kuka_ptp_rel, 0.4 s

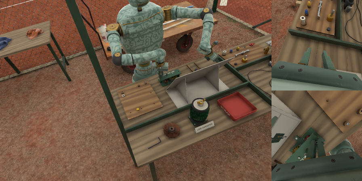R joints 90 19 -92 97 -131 104 82, 456 -38 69, 0 0 -100, -59 -81 0, 8. L joints 105 45 -120 91 -151 113 98, 525 417 75, 4 63 -77, 100 -7 0, 37. Torso joints 320. Base. Camera 1354 -483 1025, -66 16 -73, 39 91 -15

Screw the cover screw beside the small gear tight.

R: PTP_REL {A1 -5.38, A2 -0.16, A3 6.67, A4 -0.21, A5 -7.94, A6 7.48, A7 42.97}
R: GRIP(0.5)
